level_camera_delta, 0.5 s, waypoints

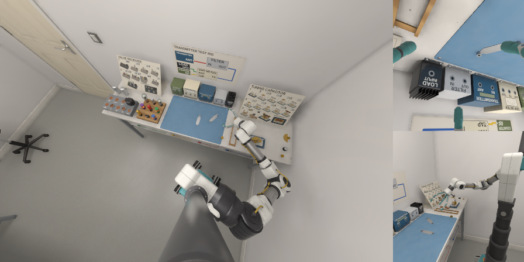R 277 994 503, -19 75 63, -94 -33 11, 139, tips 0 -76 200, 66 38 200, -66 38 200. Base. Camera 1104, 0 93 36, 100 0 0

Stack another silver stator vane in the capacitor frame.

R369543571502451501501t500500500i500500500m500500500 B500500500
